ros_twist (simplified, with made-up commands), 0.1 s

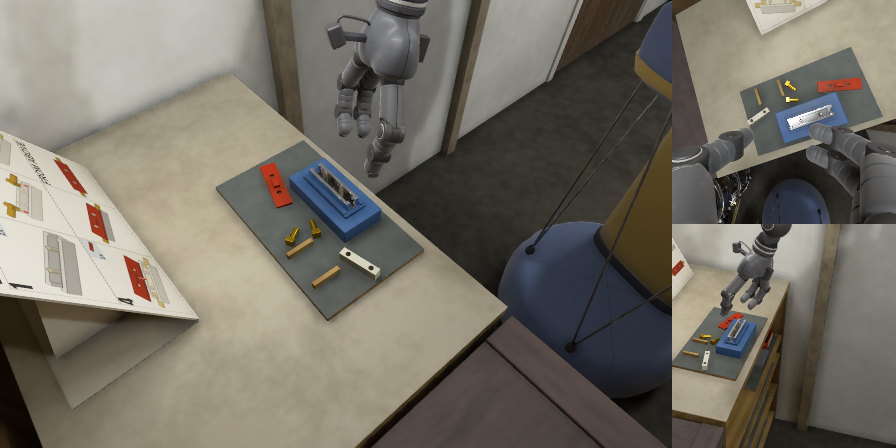R 772 -119 974, 31 13 -94, -15 -97 -18, 69, tips 0 -51 177, 15 40 170, -15 40 170. Base. Camera 998 319 1422, -23 -57 -79, -91 41 -2

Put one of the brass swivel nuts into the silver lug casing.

twist: {linear: {x: 0.164, y: -0.020, z: -0.113}, angular: {x: -0.36, y: 0.48, z: 0.73}}
gripper: {position: 0.050}
thumb: {thumb_x: 0.000, thumb_y: 0.035, thumb_z: -0.047}
index: {index_x: 0.000, index_y: 0.000, index_z: 0.000}
middle: {middle_x: 0.000, middle_y: 0.000, middle_z: 0.000}
cmd_vel: {linear: {x: 0.000, y: 0.000}, angular: {z: 0.00}}
